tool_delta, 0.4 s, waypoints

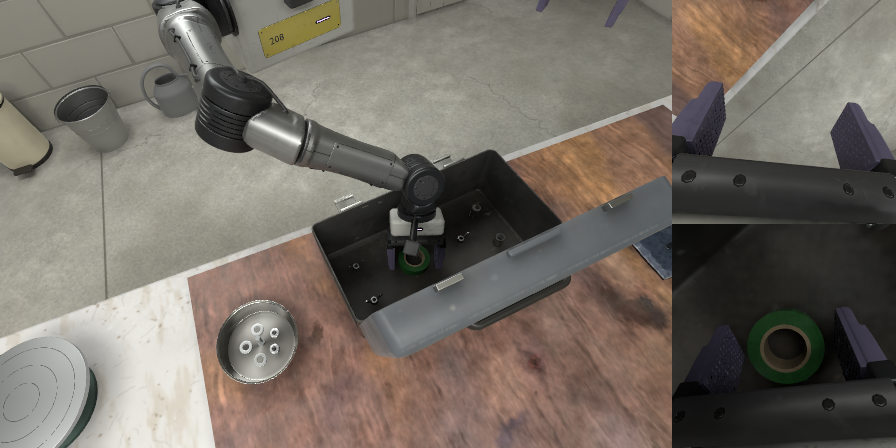R 90 700 347, -1 89 -45, -100 0 3, 80. L 353 378 621, -10 99 -14, -83 0 55, 94. Camera 732, -8 84 53, 100 10 0

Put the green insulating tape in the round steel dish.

R501500500500500500475 L500500500
